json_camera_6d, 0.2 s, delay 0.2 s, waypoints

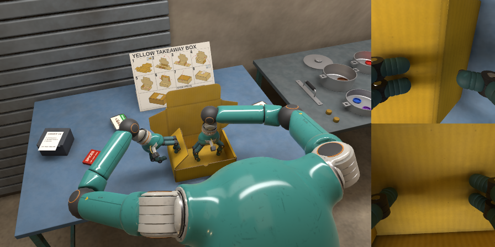R 98 139 1336, 2 73 68, -97 17 -16, 77, tips 0 -48 145, 12 46 146, -12 47 147. L -58 127 1240, 62 47 63, -75 59 30, 44, tips 0 31 129, 12 -30 130, -12 -29 130. Base. Camera 1029, -3 -73 -68
{"right": {"position": [0.098, 0.139, 1.336], "rotation": [0.231, 0.657, -0.718, -0.973, 0.169, -0.159], "gripper": 0.077, "thumb": [0.000, -0.048, 0.145], "index": [0.012, 0.046, 0.146], "middle": [-0.012, 0.047, 0.147]}, "left": {"position": [-0.058, 0.127, 1.240], "rotation": [0.234, 0.655, -0.719, -0.750, 0.592, 0.295], "gripper": 0.044, "thumb": [0.000, 0.031, 0.129], "index": [0.012, -0.030, 0.130], "middle": [-0.012, -0.029, 0.130]}, "base": [0.000, 0.000, 0.000]}

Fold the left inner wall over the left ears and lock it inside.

{"right": {"position": [0.098, 0.148, 1.344], "rotation": [0.231, 0.654, -0.720, -0.972, 0.178, -0.150], "gripper": 0.062, "thumb": [0.000, -0.043, 0.146], "index": [0.012, 0.042, 0.147], "middle": [-0.012, 0.054, 0.147]}, "left": {"position": [-0.047, 0.134, 1.253], "rotation": [0.234, 0.655, -0.719, -0.748, 0.594, 0.297], "gripper": 0.043, "thumb": [0.000, 0.032, 0.129], "index": [0.012, -0.030, 0.131], "middle": [-0.012, -0.029, 0.130]}, "base": [0.000, 0.000, 0.000]}
